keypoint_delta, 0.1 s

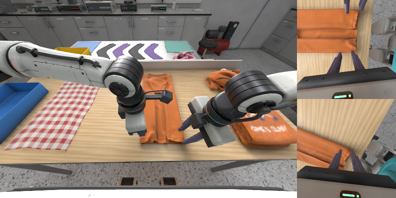R 140 382 148, -17 98 7, 18 11 -98, 39. L -28 372 174, 6 100 7, 14 6 -99, 39. Base. Head 0 49. Camera 427, 0 75 66, 100 0 0

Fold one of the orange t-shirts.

R491504500511503501500501499 L509509487495500500502500500 E501500
